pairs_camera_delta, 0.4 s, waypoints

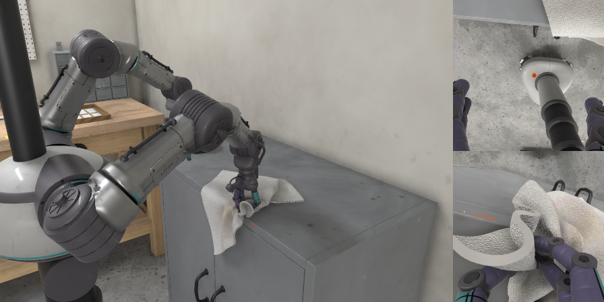R 50 141 883, 4 93 37, -81 -19 55, 0, tips 0 -7 95, 8 7 95, -8 1 97. L -125 2 982, 1 94 34, 56 28 -78, 83, tips 0 50 96, 8 -49 97, -8 -49 97. Camera 1351, -1 -94 -34

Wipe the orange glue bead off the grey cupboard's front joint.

R: position x=-5 y=+0 z=+7 rotation rx=-0.1 ry=-0.1 rz=+0.1 thumb thumb_x=+0 thumb_y=+30 thumb_z=-28 index index_x=+0 index_y=-25 index_z=-17 middle middle_x=+0 middle_y=-29 middle_z=-25 | L: position x=+0 y=+0 z=+0
